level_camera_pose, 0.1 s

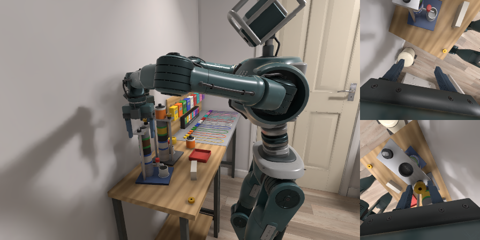R -191 307 983, 0 100 1, -78 -1 63, 39. L -165 294 739, 1 100 0, 99 -1 -13, 78. Base. Camera 608, -2 31 95, 100 5 0
R452577496500600501422499563039 L459573435501600500599499487078 B500500500

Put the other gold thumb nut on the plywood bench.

R452577496500600500454500589018
